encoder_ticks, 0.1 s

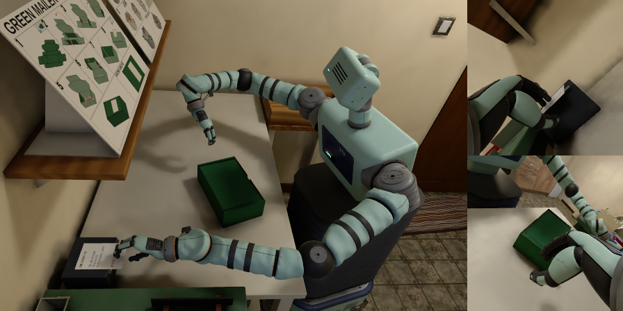R joints 80 73 -46 87 162 -112 -21, 520 -253 127, -18 -2 -98, -13 99 1, 31, tips 13 18 104, 17 61 106, 4 61 105. L joints 82 38 -56 55 4 -20 80, 845 134 76, 68 -18 -71, -69 18 -70, 27, tips 12 -20 104, 18 -59 105, 4 -59 105. Torso joints 119. Base. Camera 776 648 824, -29 -72 -64, -95 31 8
2960,2882,1521,3043,3897,772,1810,31,13,18,104,17,61,106,4,61,105,2986,2477,1406,2675,2089,1816,2955,27,12,-20,104,18,-59,105,4,-59,105,119,0,0,2048

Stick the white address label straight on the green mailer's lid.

2959,2882,1521,3042,3897,772,1810,30,12,18,105,17,61,105,4,61,105,2988,2473,1408,2668,2086,1817,2954,27,13,-20,104,18,-59,105,4,-59,105,119,0,0,2048
